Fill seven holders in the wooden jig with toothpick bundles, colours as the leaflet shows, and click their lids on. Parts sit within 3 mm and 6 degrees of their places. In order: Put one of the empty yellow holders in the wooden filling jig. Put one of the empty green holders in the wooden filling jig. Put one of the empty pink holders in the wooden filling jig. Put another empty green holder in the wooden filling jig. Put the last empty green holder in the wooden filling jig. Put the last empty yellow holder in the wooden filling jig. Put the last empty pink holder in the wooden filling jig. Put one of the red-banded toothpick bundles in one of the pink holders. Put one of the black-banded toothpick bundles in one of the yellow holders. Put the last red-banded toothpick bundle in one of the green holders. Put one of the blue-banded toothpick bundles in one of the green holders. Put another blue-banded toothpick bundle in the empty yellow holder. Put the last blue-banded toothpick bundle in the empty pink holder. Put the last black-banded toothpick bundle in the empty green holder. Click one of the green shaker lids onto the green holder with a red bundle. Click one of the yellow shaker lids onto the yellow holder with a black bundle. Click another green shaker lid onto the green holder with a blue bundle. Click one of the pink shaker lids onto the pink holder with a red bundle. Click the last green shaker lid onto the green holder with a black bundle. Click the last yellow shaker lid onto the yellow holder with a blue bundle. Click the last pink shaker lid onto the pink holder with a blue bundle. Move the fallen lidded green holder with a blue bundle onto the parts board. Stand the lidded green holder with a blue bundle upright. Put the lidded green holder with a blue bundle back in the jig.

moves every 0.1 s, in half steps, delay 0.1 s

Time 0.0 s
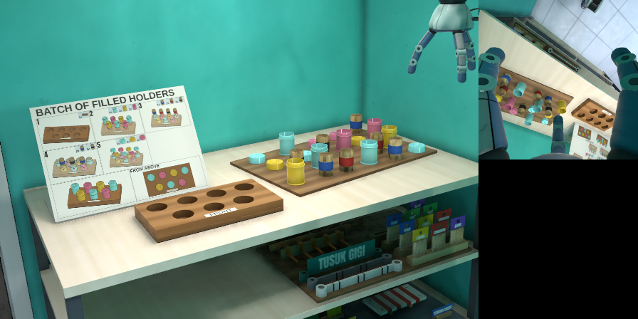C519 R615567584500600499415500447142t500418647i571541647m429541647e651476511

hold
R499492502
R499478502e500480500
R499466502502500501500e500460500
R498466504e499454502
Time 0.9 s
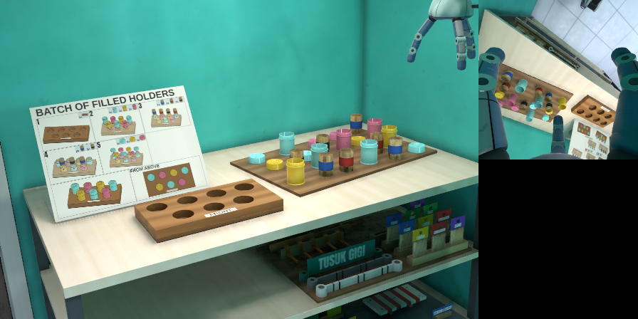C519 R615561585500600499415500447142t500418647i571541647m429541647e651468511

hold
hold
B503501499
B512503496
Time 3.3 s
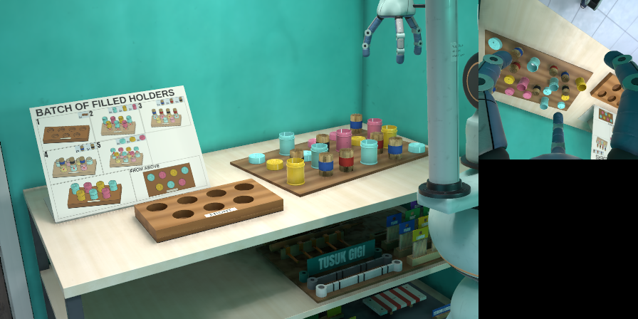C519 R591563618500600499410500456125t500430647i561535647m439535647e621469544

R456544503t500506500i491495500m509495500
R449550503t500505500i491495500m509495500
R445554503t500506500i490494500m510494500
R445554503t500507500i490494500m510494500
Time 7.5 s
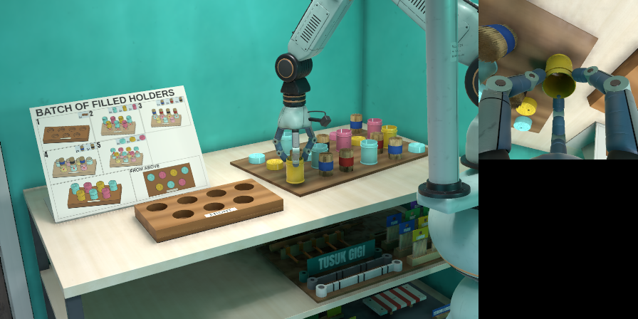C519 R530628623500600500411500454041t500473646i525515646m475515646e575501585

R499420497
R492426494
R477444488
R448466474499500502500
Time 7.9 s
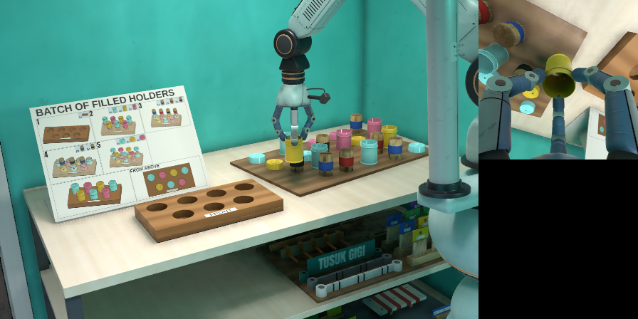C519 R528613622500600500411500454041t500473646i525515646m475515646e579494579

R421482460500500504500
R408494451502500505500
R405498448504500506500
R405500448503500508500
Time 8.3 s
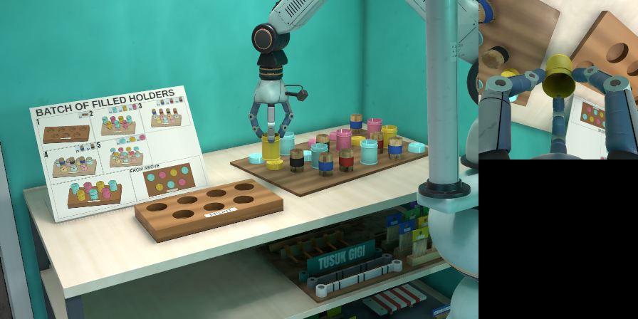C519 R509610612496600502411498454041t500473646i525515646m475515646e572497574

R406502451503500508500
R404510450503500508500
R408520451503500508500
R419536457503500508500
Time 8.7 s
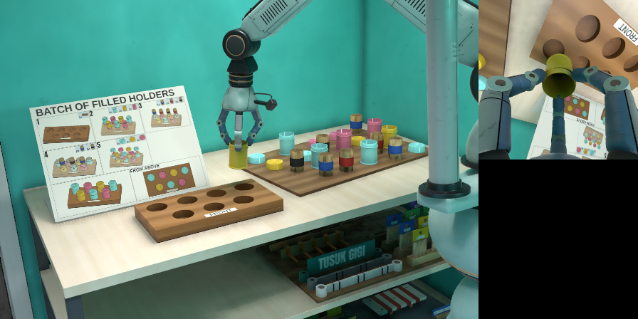C519 R488612601491600504411494454041t500473646i525515646m475515646e561504569

R437550466501500507500
R462550478501500507500
R484538492
R498522499
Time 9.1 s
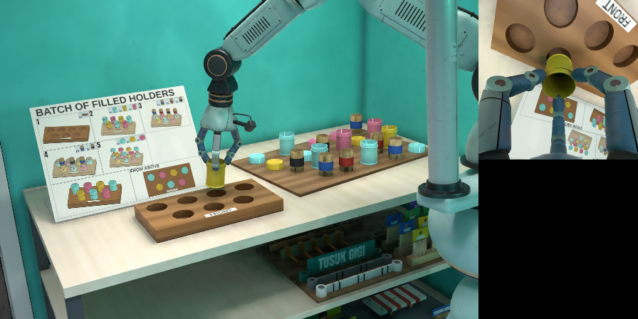C519 R478622596488599505412492454041t500473646i525515646m475515646e554512568

Ri487494495
hold
hold
R500500500502500501500
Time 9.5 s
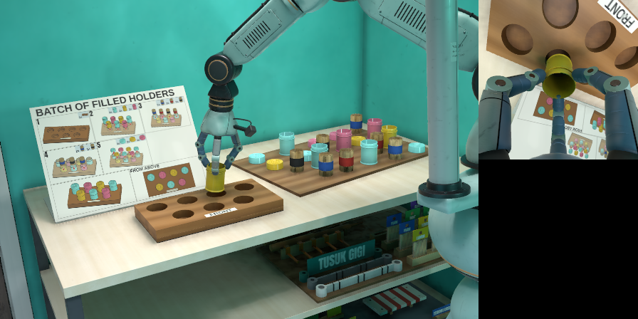C519 R478623596487599505412491454041t500473646i525515646m475515646e554512568

R503502499504500502500
R504504497
R503508499
R500510500
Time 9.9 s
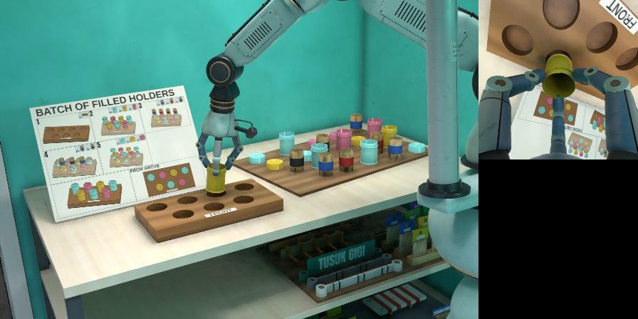C519 R479624596487599507412491454041t500473646i525515646m475515646e554511568

R500510500
R501508498
R503508499
R503508499
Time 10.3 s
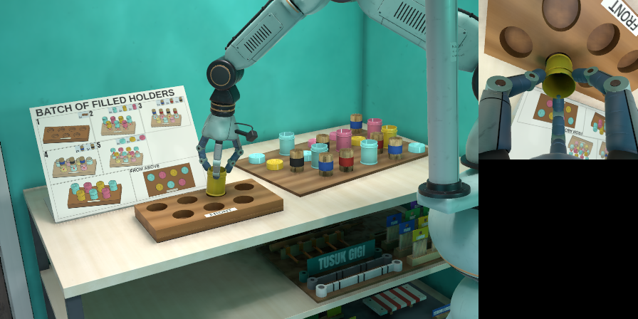C519 R479626596487599507412491454041t500473646i525515646m475515646e554512568

R503508499
R500508500501500498500
R496508503498500495500
R492508503496500491500
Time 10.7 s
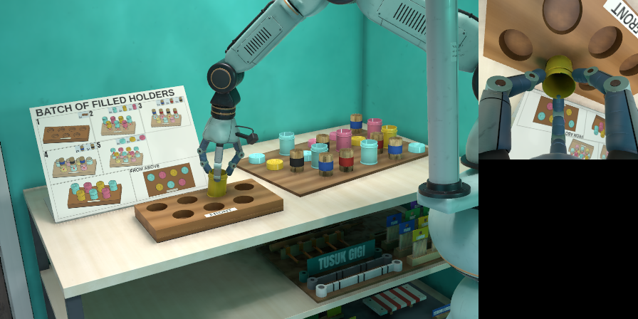C519 R479628596489599506411493454041t500473646i525515646m475515646e553514568

R492508503496500489500
R492510503496500489500
R494510504496500491500
R496510503496500491500
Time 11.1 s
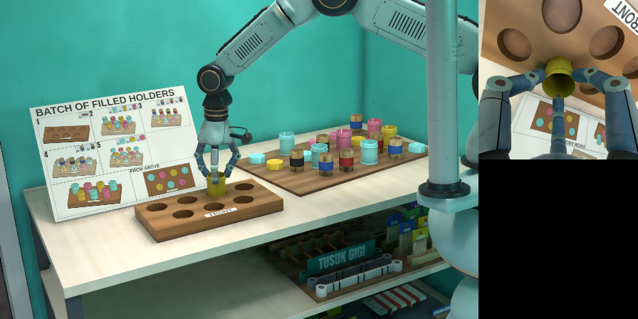C519 R478630596496600503411498454041t500473646i525515646m475515646e549521569

R497510501
R497506501499500497500
hold
hold
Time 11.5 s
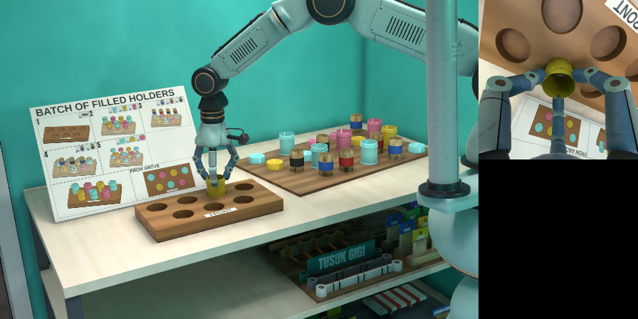C519 R477631596499600502411500454041t500473646i525515646m474515646e548524570

R500498500t500508497i491495497m510494496
R500494500t500503499i497498499m504498499
R500482500t500499500i501501500m499501500
R504472502t500497500i503502500m497501500
R521468511t500495500i504502500m496502500
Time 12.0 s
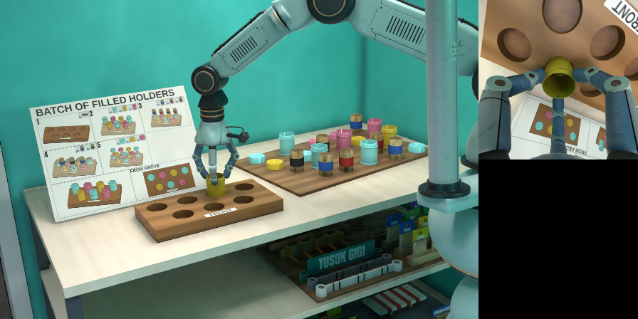C519 R477628596499600502411500454044t500471646i526516646m473516646e549521569

R542468523t500487500i510505500m490505500
R566478538t500490500i507504500m493504500
R586490548
R593498551
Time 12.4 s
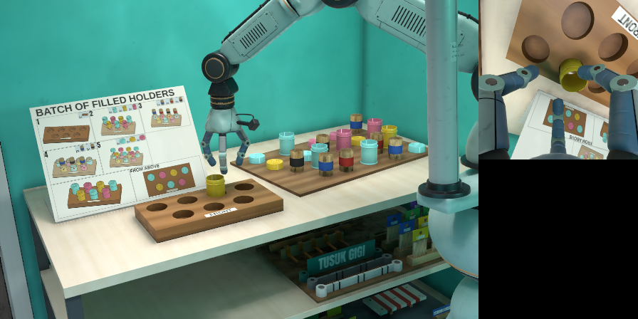C519 R488623603499600502411500454064t500460646i534520646m465520646e557511573

R593500551
R595500552499502497500
R596500550
R594500549
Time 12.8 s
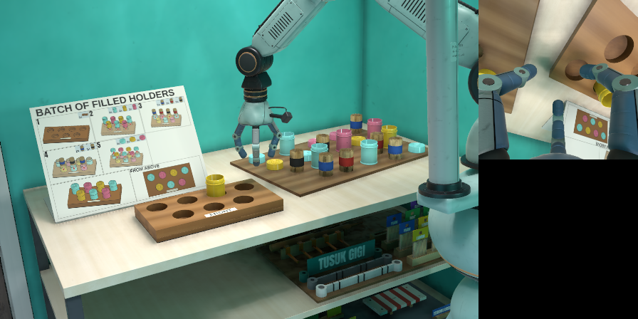C519 R509623614499600501411500455065t500459646i535521646m465520646e568503579

R593500551i501500500
R593500551
R593500551
R593500551498502499500
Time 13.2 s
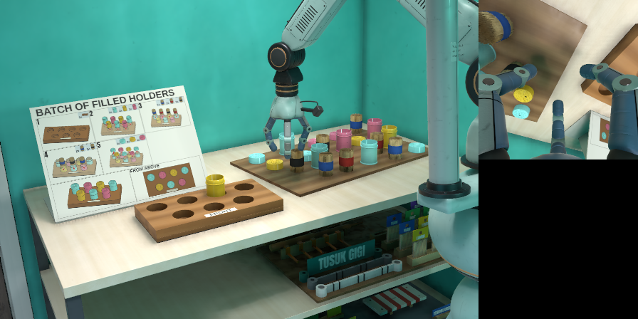C519 R530623625499600501411500455066t500459646i535521646m465520646e578498584

R593500551
R595500552501502498500
R594500549
R593498551
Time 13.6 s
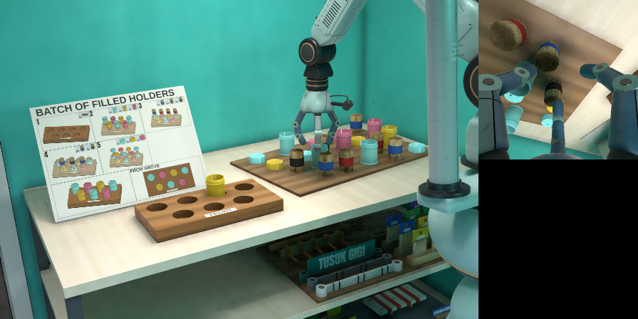C519 R550623636499600501410499456066t500459646i535521646m465520646e589496590

R595500552499500497500
R593500551
R593502551
R590504548501502498500
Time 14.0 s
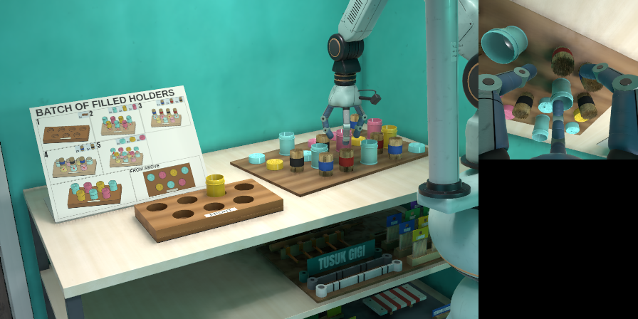C519 R571623648499600500410499456066t500459646i535521646m465520646e598496595

R581508543
R558514531
R531516518
R512510508
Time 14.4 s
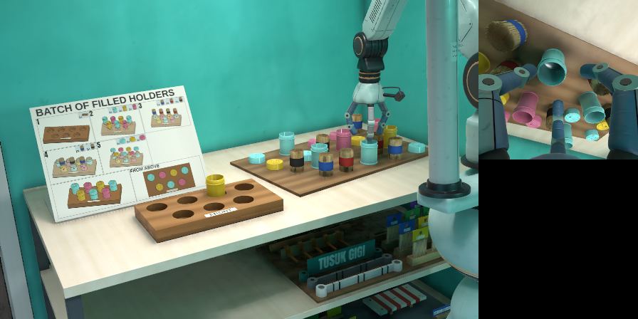C519 R586625656500600500410500457066t500459646i535521646m465520646e604499600

R504504502
hold
hold
R495514502t500504500i497498500m504498500
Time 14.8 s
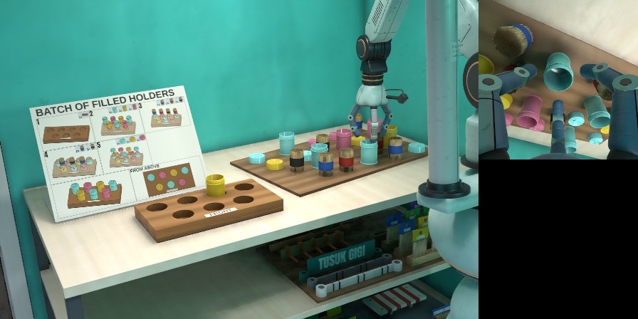C519 R587626656500600500410500457066t500459646i535521646m465520646e604499600

R491526504
R494526504t500504500i497498500m504498500
R499518502t500504500i497498500m504498500
R501510498t500504500i497498500m504498500
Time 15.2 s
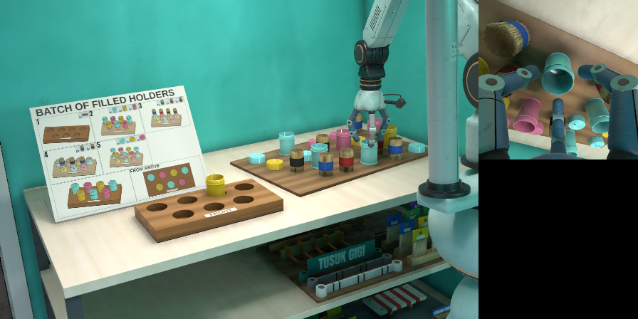C519 R586631657500600500410500457058t500464646i533519646m468518646e603502603

Rt500504500i497498500m504498500
Rt500504500i497498500m504498500
Rt500504500i497498500m504498500
Rt500504500i497498500m504498500
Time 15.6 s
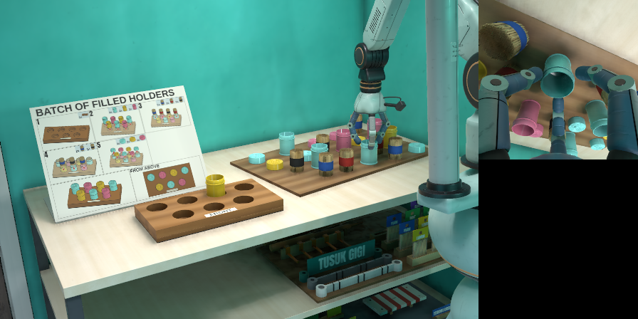C519 R586631657500600500410500457048t500469646i529517646m473516646e603502603

Rt500504500i497498501m504498500
Rt500499500i497498501m499500500
R500498500t500502499i498499499m503497499
R500486500t500507498i493496497m509494497
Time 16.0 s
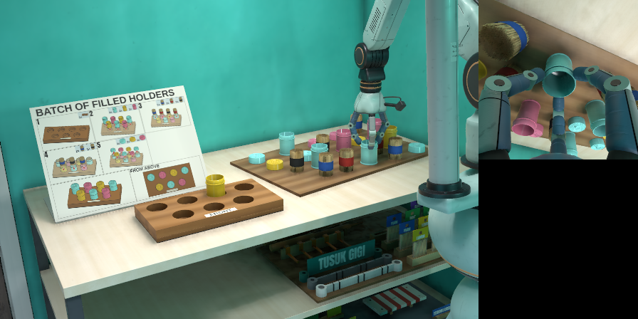C519 R586631657500600500410500457044t500470646i527515647m474515647e603502603

R500468500t500512496i488494495m515492494
R500442500i488493495
R498420499
R493422496m513492495
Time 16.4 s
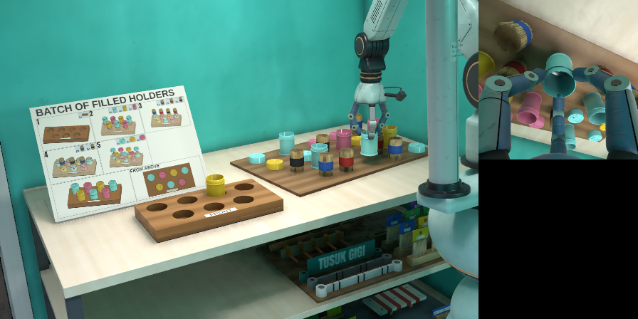C519 R586619657500600500410500457041t500472646i526515646m476515646e605496597

R481442488
R454462475499500502500
R429480460
R413492450501500503500
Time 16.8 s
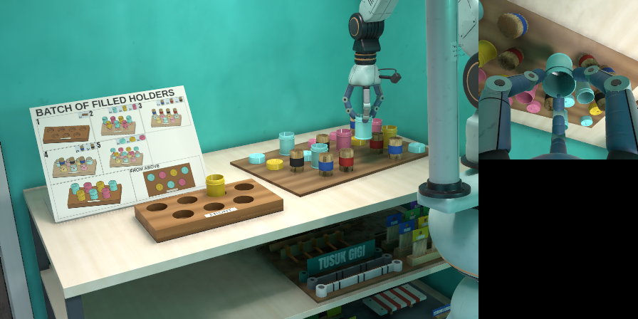C519 R577610651499600500410500457041t500472646i526515646m476515646e602490590

R410496448503500504500
R409500445502500505500
R409500445
R408500447502500505500
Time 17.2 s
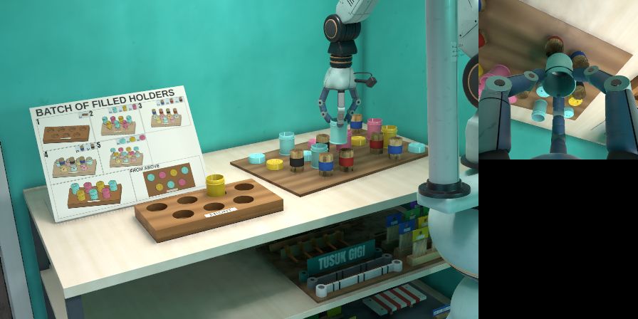C519 R557610640497600502410499457041t500472646i526515646m476515646e595489584

R406500446502500505500
R409500445501500507500
R409500445501500507500
R410500448502500505500
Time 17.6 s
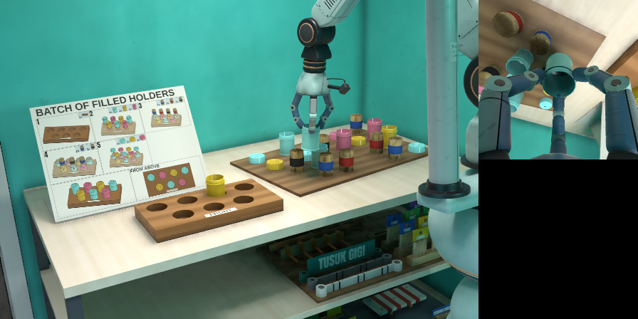C519 R537610628494600504410496457041t500472646i526515646m476515646e587489579

R410500448502500505500
R409500445502500505500
R409500445502500505500
R410502448502500505500i487494496m513491495
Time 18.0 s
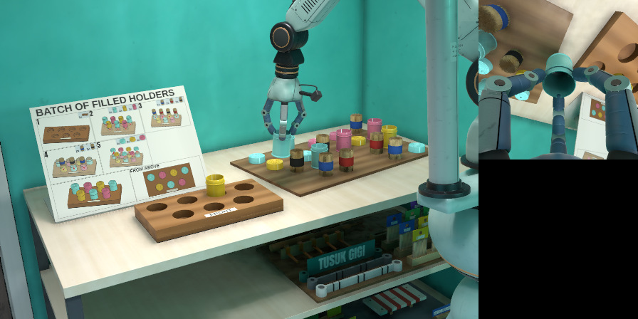C519 R517610616491599506410494457041t500472646i526515646m476515646e578492574

R412502449502500505500
R419510452
R429520458
R457538474
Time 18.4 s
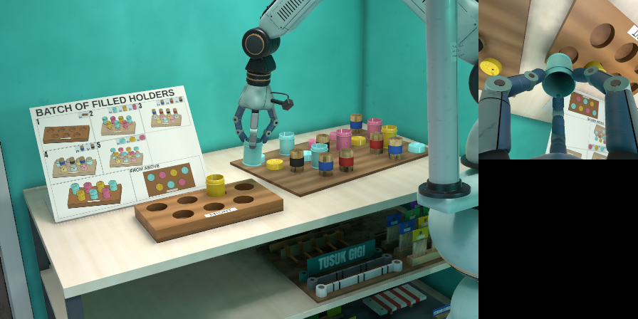C519 R499612606489599507410493457041t500472646i526515646m475514646e568498571

R482552491
R496550500
R500536500501500503500
R502520501
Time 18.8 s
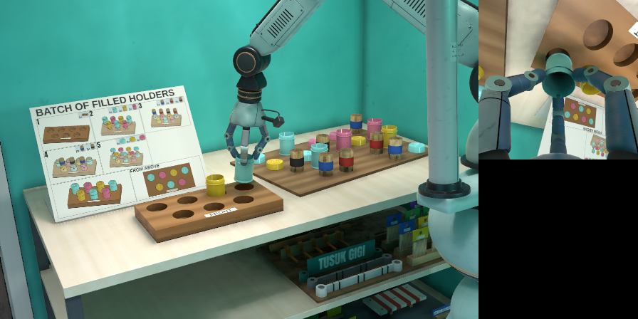C519 R496622604488599507410492457041t500472646i525515646m475514646e563503572

hold
hold
hold
R501502498
R501506498502500501500
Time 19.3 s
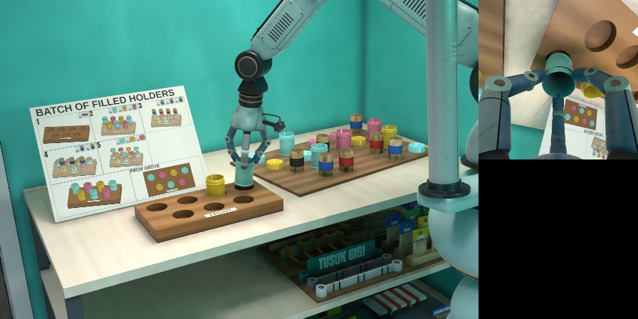C519 R496623604488599507410492457041t500472646i525515646m475514646e563503572

R500508500504500502500i489493495m514492494
R500506500
R500506500
R502506501
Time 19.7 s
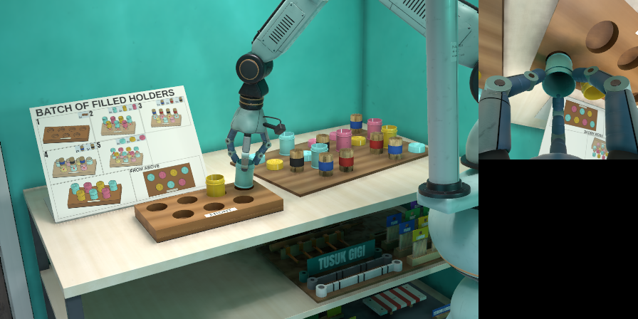C519 R496624604487599509410492457041t500472646i526515646m476514646e563504572

R502506501
R503506499
R503508499
R500508500498500499500
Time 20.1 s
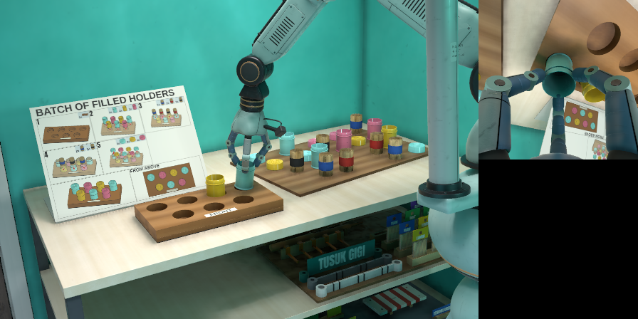C519 R497626604487599509410492457041t500472646i526515646m476514646e563504572

R497508501497500496500
R495508502496500494500
R494508504496500491500
R493510505494500490500
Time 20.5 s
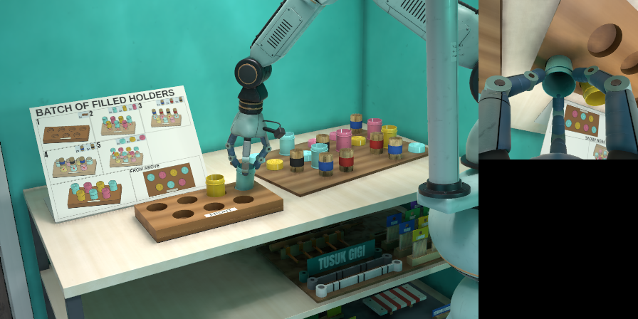C519 R496628604491599506410494457041t500472646i526515646m476514646e560507573

R492510503494500490500
R495510502496500491500
R496510503496500494500
R497508501497500496500
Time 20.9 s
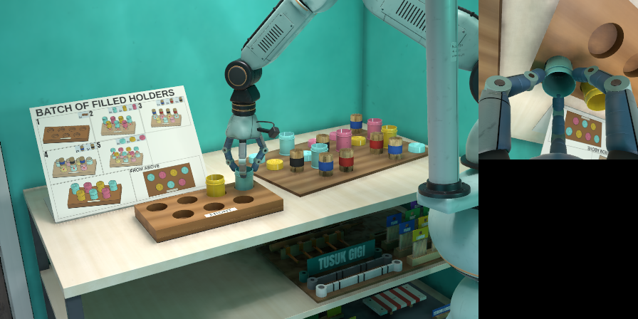C519 R495630605498600502410499457041t500472646i526515646m476514646e557512575

hold
hold
hold
R500498500t500505499i494497498m507496498
R499494502t500501500i499500500m501500500
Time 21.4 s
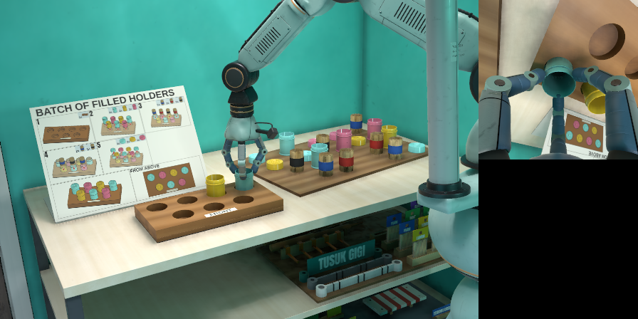C519 R495630605499600502410500457042t500472646i526515646m476514646e557513575

R500484500t500498500i502501500m498501500
R503472504t500496500i503502500m497502500
R518468518t500489500i509505500m490505500
R536470536t500489500m490505500
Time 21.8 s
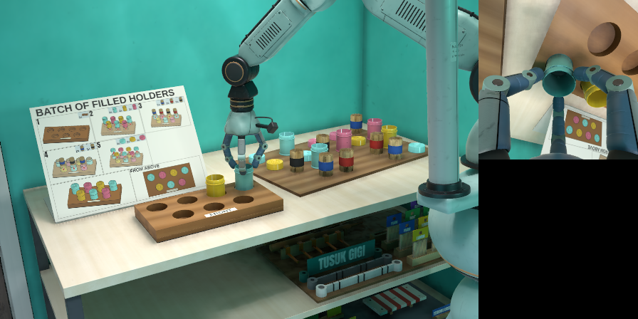C519 R496625607499600502410499457052t500466647i530517646m471517647e559510575

R554480557t500493500i505503501m493504500
R567490572
R573498577499498497500
R573500577
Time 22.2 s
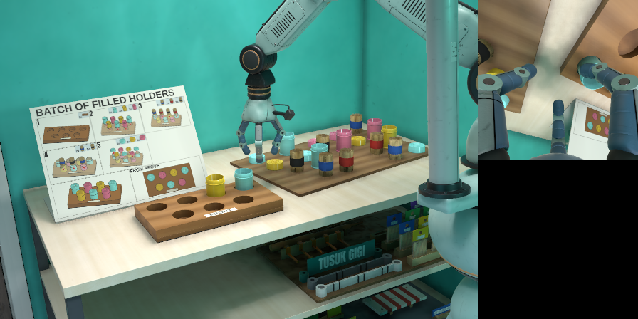C519 R510622621499600501410499457066t500459647i536520647m464521647e567506582

R573502577
R573500577
R573500577
R575500578
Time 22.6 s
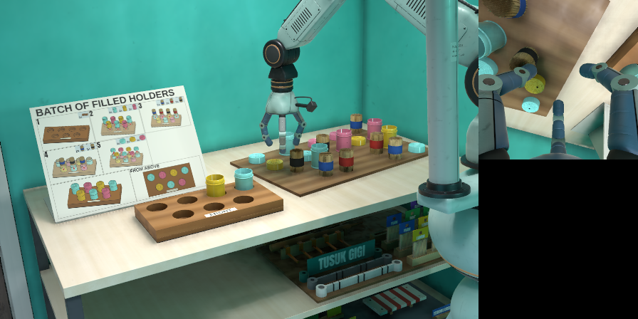C519 R526623638499600501410499456066t500459647i535520647m464521647e576506590

R571500576501498498500
R573500577
R575500578
R573500577
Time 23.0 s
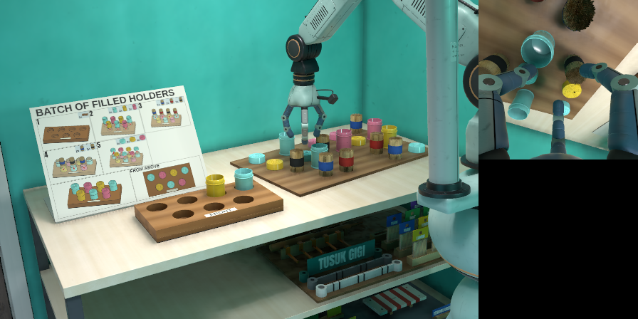C519 R543623655499600501410500456066t500459647i535520647m464521647e583508598

R571500576
R573500577499500497500
R575500578
R573500577500498500500
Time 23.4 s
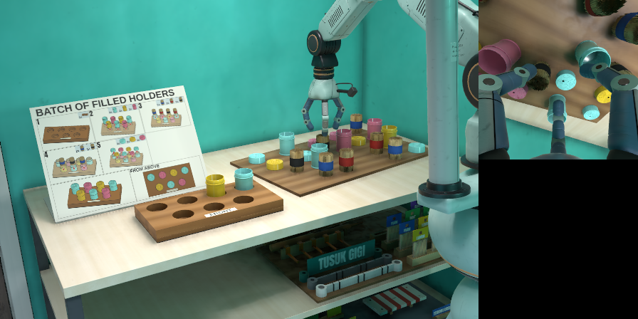C519 R559623673500600500411500455066t500459647i535520647m464521647e591513607

R569504573
R563510565
R545516548
R525518526
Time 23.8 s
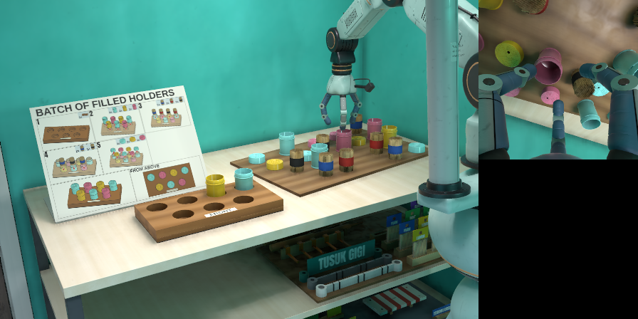C519 R572625686499600499411499455066t500459647i535520647m464521647e598521614

R510512512
hold
hold
hold
R496514498t500505500i495498500m504497500
